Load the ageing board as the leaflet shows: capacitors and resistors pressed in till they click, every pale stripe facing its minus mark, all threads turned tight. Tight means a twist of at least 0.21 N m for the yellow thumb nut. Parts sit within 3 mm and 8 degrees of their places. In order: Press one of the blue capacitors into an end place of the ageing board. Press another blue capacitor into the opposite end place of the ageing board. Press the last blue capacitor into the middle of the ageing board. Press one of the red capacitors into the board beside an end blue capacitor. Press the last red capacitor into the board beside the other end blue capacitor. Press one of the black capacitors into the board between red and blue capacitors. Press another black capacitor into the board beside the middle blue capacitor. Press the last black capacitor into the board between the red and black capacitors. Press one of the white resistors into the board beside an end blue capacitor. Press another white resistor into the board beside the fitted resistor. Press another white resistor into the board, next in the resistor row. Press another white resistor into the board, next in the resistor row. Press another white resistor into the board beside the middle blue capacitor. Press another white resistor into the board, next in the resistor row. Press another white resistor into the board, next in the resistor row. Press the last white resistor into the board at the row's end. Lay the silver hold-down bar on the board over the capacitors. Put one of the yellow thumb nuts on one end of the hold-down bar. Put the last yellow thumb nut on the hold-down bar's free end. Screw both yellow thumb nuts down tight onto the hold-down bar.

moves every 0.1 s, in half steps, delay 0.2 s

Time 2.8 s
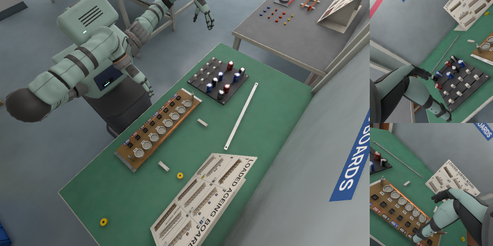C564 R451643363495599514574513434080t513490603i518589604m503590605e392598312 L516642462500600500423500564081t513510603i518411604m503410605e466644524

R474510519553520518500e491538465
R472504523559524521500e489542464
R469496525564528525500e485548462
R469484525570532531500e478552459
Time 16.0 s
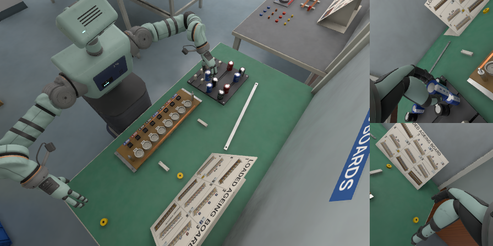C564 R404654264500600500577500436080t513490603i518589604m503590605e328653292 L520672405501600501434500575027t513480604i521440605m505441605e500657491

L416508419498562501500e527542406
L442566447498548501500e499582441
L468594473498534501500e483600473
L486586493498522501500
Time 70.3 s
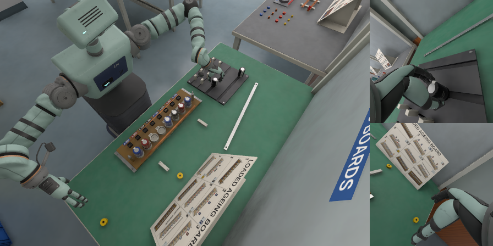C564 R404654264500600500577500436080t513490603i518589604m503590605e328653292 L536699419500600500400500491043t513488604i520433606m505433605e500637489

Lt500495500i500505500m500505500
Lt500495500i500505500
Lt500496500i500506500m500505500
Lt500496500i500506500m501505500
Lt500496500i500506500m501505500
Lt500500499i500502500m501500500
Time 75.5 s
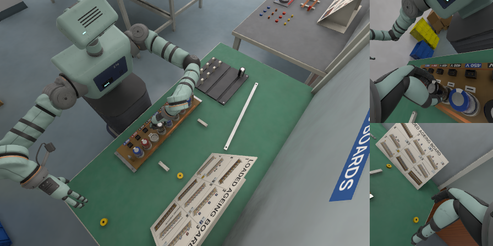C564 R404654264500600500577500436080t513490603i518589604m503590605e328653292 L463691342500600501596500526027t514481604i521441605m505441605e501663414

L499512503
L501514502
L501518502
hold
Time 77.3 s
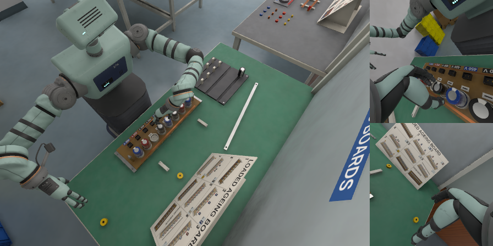C564 R404654264500600500577500436080t513490603i518589604m503590605e328653292 L471681348500600500591500540043t514488605i521433606m505433605e507658424

L592486579502426499500
L583490572502422499500
L574494566500422500500
L568496561500422500500
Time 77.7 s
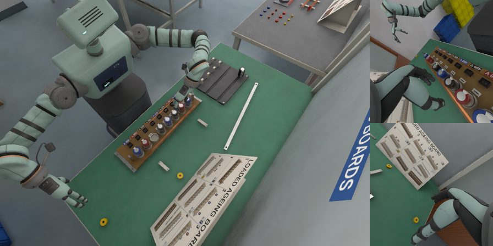C564 R404654264500600500577500436080t513490603i518589604m503590605e328653292 L492676365500600500561500579044t513489605i520433606m505433605e512653452

L565498556500424500500
L561500553500424500500
L559500550500422500500
L556498549502422499500
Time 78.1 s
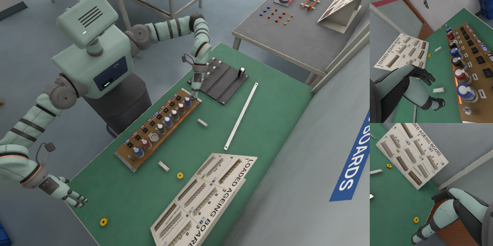C564 R404654264500600500577500436080t513490603i518589604m503590605e328653292 L508676379500600500506500600044t513489605i520433606m505433605e508646474

L555500548502422499500
L555500548500422500500
L557500551500422500500
L560502552502422499500
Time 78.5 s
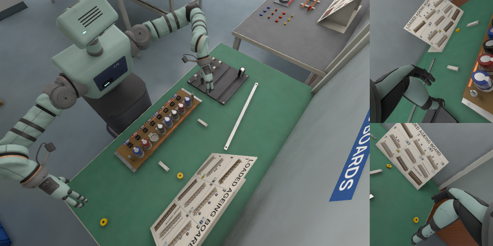C564 R404654264500600500577500436080t513490603i518589604m503590605e328653292 L520676389500600500449500586044t513489605i520433606m505433605e503639484

L560502552502422499500
L564502554502422499500
L566504557502422499500
L574506562502422499500
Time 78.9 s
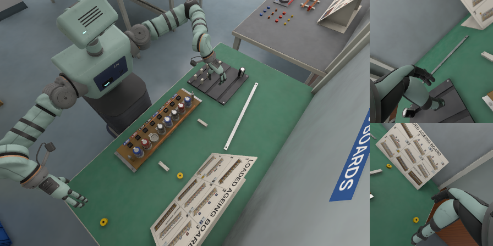C564 R404654264500600500577500436080t513490603i518589604m503590605e328653292 L534677400499600499409500542044t513489605i520433606m505433605e502637485

L581508569502422499500
L591512577502426499500
L597516582503434498500
L597520582503444498500
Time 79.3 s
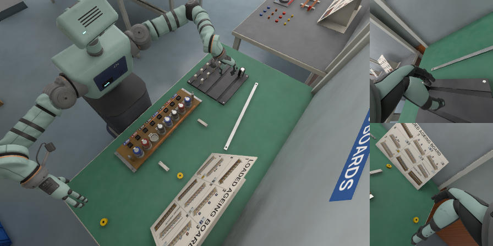C564 R404654264500600500577500436080t513490603i518589604m503590605e328653292 L550679414500600499401499484043t513489605i520433606m505433605e503637483

L589526578502456499500
L568532561502468499500
L542534539502478499500
L519520518
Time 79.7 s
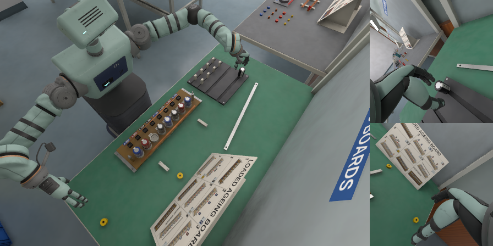C564 R404654264500600500577500436080t513490603i518589604m503590605e328653292 L572683432500600499417500444043t513489605i520433606m505433605e506640479

L503506505
hold
hold
hold
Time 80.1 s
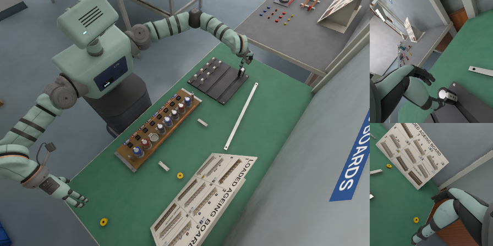C564 R404654264500600500577500436080t513490603i518589604m503590605e328653292 L578688437500600500424500436043t513489605i520433606m505433605e507643477

hold
L497498499
L496498498
hold
L497496499
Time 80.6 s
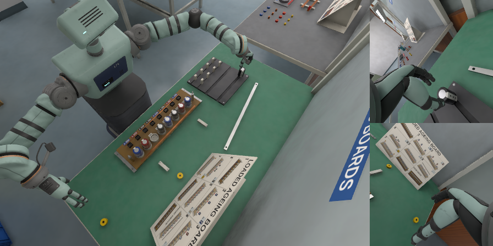C564 R404654264500600500577500436080t513490603i518589604m503590605e328653292 L578688437500600500423500436043t513489605i520433606m505433605e507643477

hold
hold
L498516504500498500500
L497534507
L496538505
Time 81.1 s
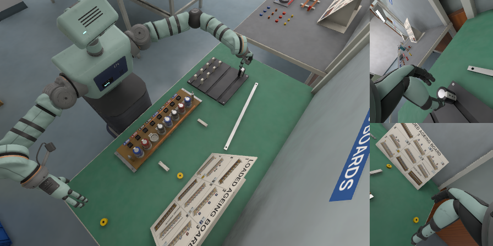C564 R404654264500600500577500436080t513490603i518589604m503590605e328653292 L577688436500600500423500436043t513489605i520433606m505433605e507643477

L497536502498500501500
L498524501
L498514501
hold
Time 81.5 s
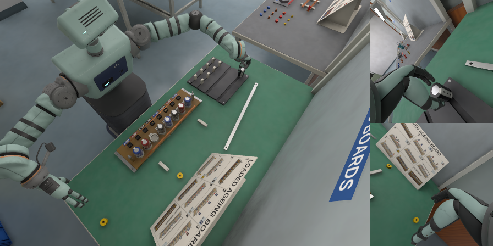C564 R404654264500600500577500436080t513490603i518589604m503590605e328653292 L577697437500600500424500435043t513489605i520433606m505433605e507646477

hold
hold
hold
hold
L499496503
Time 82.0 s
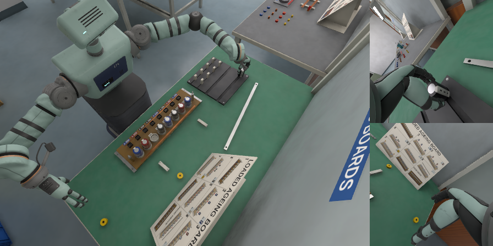C564 R404654264500600500577500436080t513490603i518589604m503590605e328653292 L577699437500600500424500435043t513489605i520433606m505433605e507647477

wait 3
Lt500495500i500505500m500505500
hold
Lt500495500i500506500m500505500
Lt500495500i500506500m500505500
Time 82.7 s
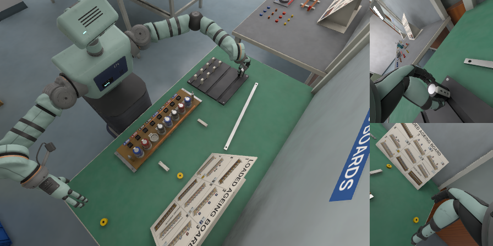C564 R404654264500600500577500436080t513490603i518589604m503590605e328653292 L577699437500600500424500435042t513488605i520434606m505434605e507647477

Li500507500m500505500
Lt500501500i500504500m500505500
Lt500495499i500504499m500502500
Lt501481495i499509497m500506497
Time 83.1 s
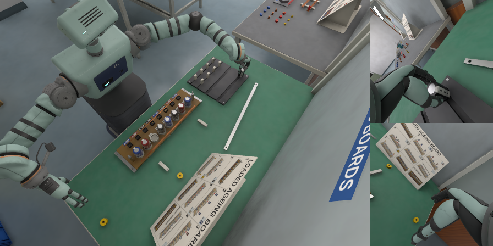C564 R404654264500600500577500436080t513490603i518589604m503590605e328653292 L577699437500600500424500435031t513484605i520440606m505440605e507647477

Lt503469490i498514495m500511495
Lt504467488i498516495m500513495
L494484499t504468488i498517494m500514494
L488460493500504500500
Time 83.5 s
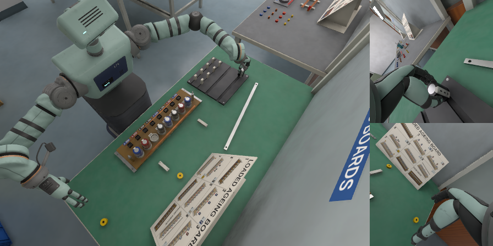C564 R404654264500600500577500436080t513490603i518589604m503590605e328653292 L577699437500600500424500435028t512482604i520442605m505442605e507647477

L466446474500508500500
L433448446500514500500
L411454426501522502500
L400464417501528502500
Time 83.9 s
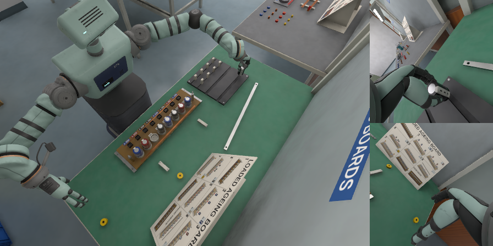C564 R404654264500600500577500436080t513490603i518589604m503590605e328653292 L574692434500600500422500438027t513482604i521442605m506442605e507644478

L398472414500534500500
L397476412499540503500
L394478411499548503500
L394480411499556503500
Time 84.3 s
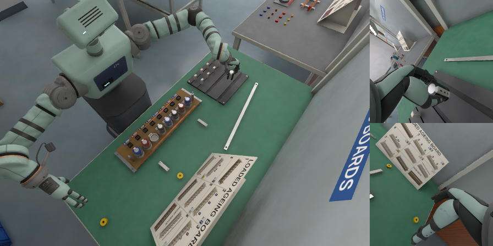C564 R404654264500600500577500436080t513490603i518589604m503590605e328653292 L554685417501600500411501455027t513482604i521442605m506442605e506640478

L394480411499564503500
L394482411499570503500
L394482411499574503500
L394484411499578503500
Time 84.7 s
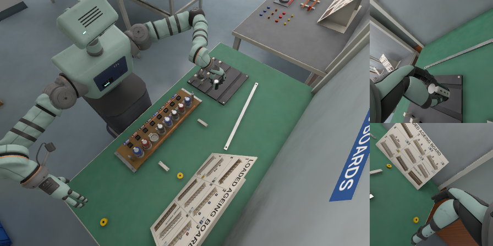C564 R404654264500600500577500436080t513490603i518589604m503590605e328653292 L531681397500600500400500495027t513482604i521442605m506442605e508640472

L393484410498578501500t505468488
L394484411498576501500
L393484412498574501500
L393482412497570502500
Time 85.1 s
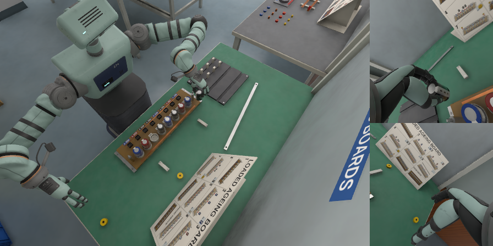C564 R404654264500600500577500436080t513490603i518589604m503590605e328653292 L508678378501600501413500549027t513482604i521442605m506442605e511644460

L393482412498564504500
L394482411499558503500
L394484411498550501500
L393486412498542501500e463520385
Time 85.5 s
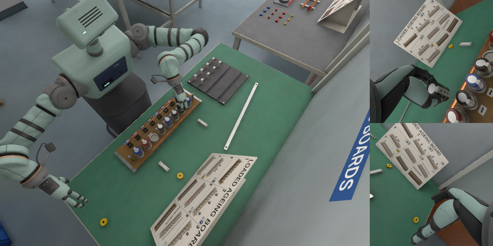C564 R404654264500600500577500436080t513490603i518589604m503590605e328653292 L486675358500600501449499586027t513482604i521442605m506442604e511648441

L400508420498534501500
L415542431497528502500
L439564451497522502500
L469568478497514499500
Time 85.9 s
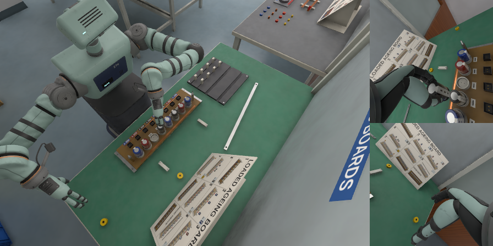C564 R404654264500600500577500436080t513490603i518589604m503590605e328653292 L463674339500600501479499598027t513482604i521442605m506442604e504651417

L488552496497508499500
L496522501
L497504502498502501500
hold
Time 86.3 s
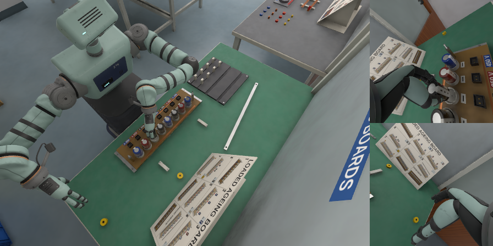C564 R404654264500600500577500436080t513490603i518589604m503590605e328653292 L455687332500600500490500600027t514482604i521442605m506442604e499662411

hold
L499510503
L501520504500498500500
L501520504
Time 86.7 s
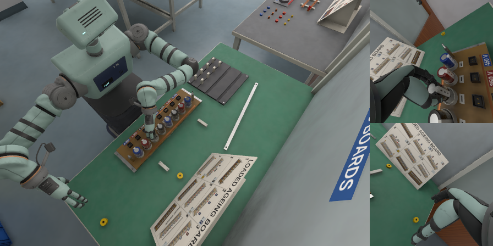C564 R404654264500600500577500436080t513490603i518589604m503590605e328653292 L455688332500600500491500600027t514482604i521442605m506442604e499663411

L499514503
L498512504
L499514503
L499516503
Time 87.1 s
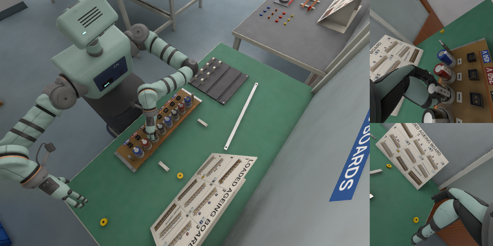C564 R404654264500600500577500436080t513490603i518589604m503590605e328653292 L455693332500600500490500600027t514482604i521442605m506442604e499667411

L499516503
L501514502
Lt505468488i496517495m499513496
hold
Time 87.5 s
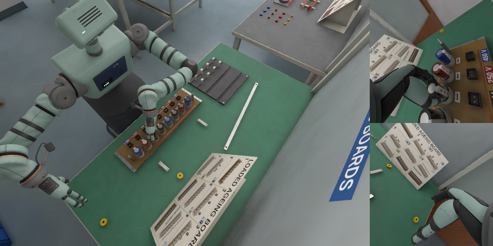C564 R404654264500600500577500436080t513490603i518589604m503590605e328653292 L454695332500600500490500600027t513482604i521443605m506442604e498668412

hold
L499504503t503483496i499509498m500507498
L501500502t501500500i501501500m501500500
L501498502t500501500i501500500m500499500
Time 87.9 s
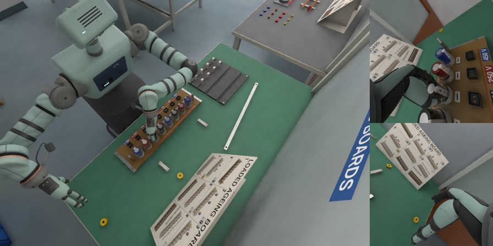C564 R404654264500600500577500436080t513490603i518589604m503590605e328653292 L455695332500600500491500600027t513482604i519442605m505442604e498668412

L499492503t500501500i501499500m500499500
L499480503t500501500i500498500m500498500
L499464503t500502500i500497500m500497500
L499448503t500507500i500492500m500492500e500472493
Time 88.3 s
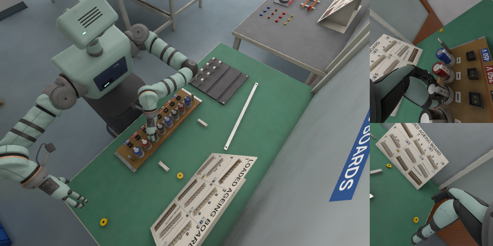C564 R404654264500600500577500436080t513490603i518589604m503590605e328653292 L455694332500600500490500600032t513485605i521441606m505440605e499668412

L499438503t500505500i500494500m500494501e501466490
L498444504t500503500i499496500e502466492
L499458503t500499500m500499500e500476493
L499476503
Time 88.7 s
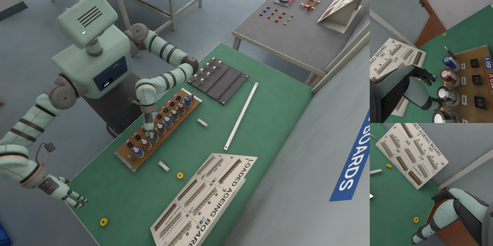C564 R404654264500600500577500436080t513490603i518589604m503590605e328653292 L455683332500600500490500600044t513490605i521434606m506434605e499661410

hold
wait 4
L502498503
hold
hold
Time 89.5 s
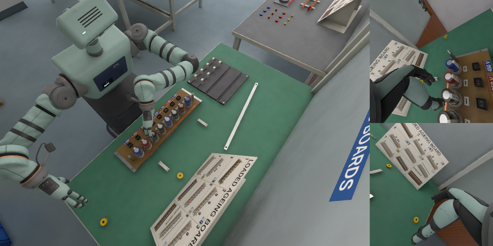C564 R404654264500600500577500436080t513490603i518589604m503590605e328653292 L455679332500600500490500600043t513489605i520433606m506433605e499658409

hold
Li500498500
Lt500505501i499493501m499508497
Lt500513501i496485501m499522484
Lt500518499i494482499m499528468
Lt500517498i495486497m500520464
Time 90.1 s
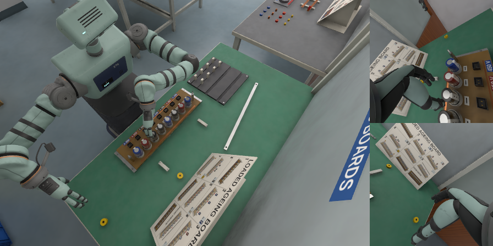C564 R404654264500600500577500436080t513490603i518589604m503590605e328653292 L455680332500600500490500600045t513491605i519429606m505438603e499658409

Li498493498m500509475
Li498496499m501502488
Lm501500495
hold
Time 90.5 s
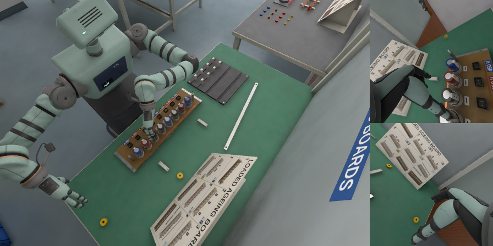C564 R404654264500600500577500436080t513490603i518589604m503590605e328653292 L455680332500600500490500600059t513510603i514413605m505463565e499658409

Lm500500499
B495498504
B484491513
B471484523
B463479529
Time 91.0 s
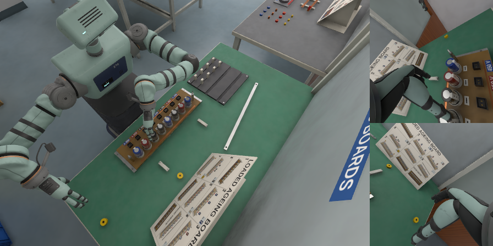C564 R405655264500600500577501437080t513490603i518589604m503590605e327653292 L455680332499600500490500599060t513511603i513413604m505463562e499658410

B461477531
B465480527
B476487518
hold
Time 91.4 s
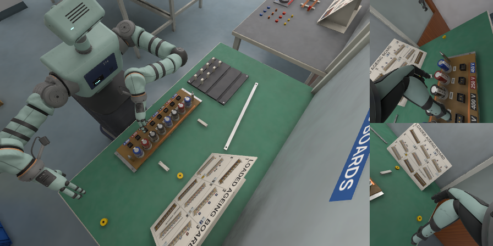C564 R399654270500600500582500443080t513490603i518589604m503590605e321653291 L444679342500600500482500598060t513511603i513413604m505463562e483657423

hold
hold
hold
hold
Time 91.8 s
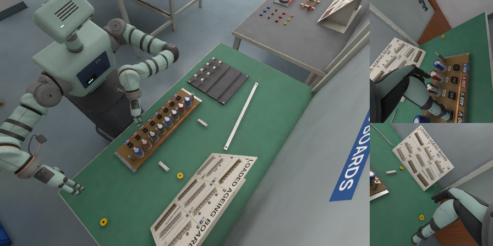C564 R399655272500600500584501446080t513490603i518589604m503590605e320653291 L441680345500600500479500598060t513511603i513413604m505463562e476658428

hold
hold
hold
hold
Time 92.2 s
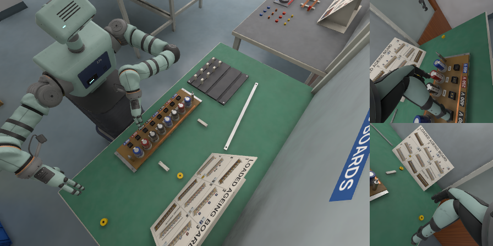C564 R398654272500600500584500446080t513490603i518589604m503590605e319653291 L441679345500600500479500598060t513511603i513413604m505463562e476658428

hold
hold
L513496522500498500500t500492502i500503501
L534498546500496500500t500486501i500509501
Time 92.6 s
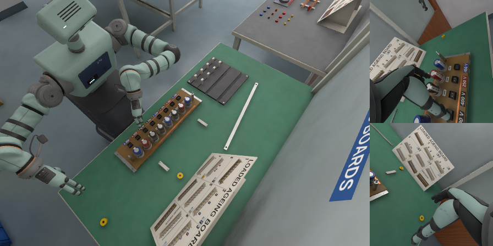C564 R399654272500600500584500446080t513490603i518589604m503590605e319653291 L441680345500600500479500598060t513511603i513413604m505463562e476658428

L554500569500492500500t500485501i500512501
L568504587500490500500t500489500i500511500
L575508597500484500500t500489500i500509500e523514609
L577508600500480500500t500488500i500510500e515512615
